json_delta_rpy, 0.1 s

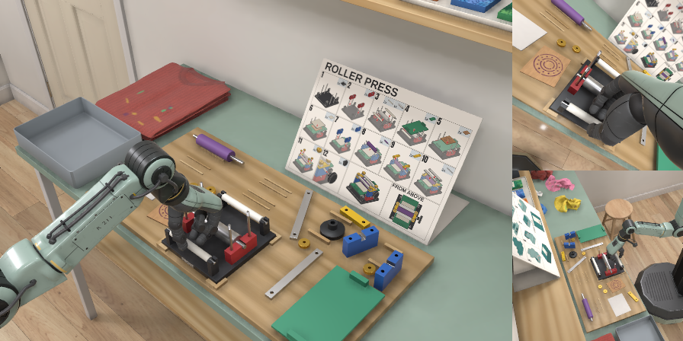R 498 70 85, -20 -5 -98, 95 22 -21, 19, tips 19 36 149, 31 74 150, 8 74 149, -13 51 69. Base. Camera 174 -765 965, 40 67 -62, 84 -54 -4

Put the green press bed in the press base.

{"arm": {"position": {"x": 0.5, "y": 0.1, "z": 2.9}, "grip": 0.25, "ring": {"ring_x": 0.0, "ring_y": -1.3, "ring_z": 1.6}}}
